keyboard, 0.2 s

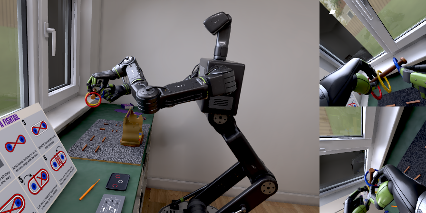R -276 248 1247, -36 -33 -87, -72 69 4, 0, tips 18 35 107, 19 53 108, 7 44 68, -10 42 60, -22 40 54. L -290 253 1165, -33 94 -9, 92 34 17, 9, tips 15 -34 125, 23 -58 125, 6 -58 125, -10 -43 56, -22 -42 51. Base. Camera 515, 2 24 97, 99 -10 0

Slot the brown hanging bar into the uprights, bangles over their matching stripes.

R> d2 f6 s8 k1 q3 j5 L> x9
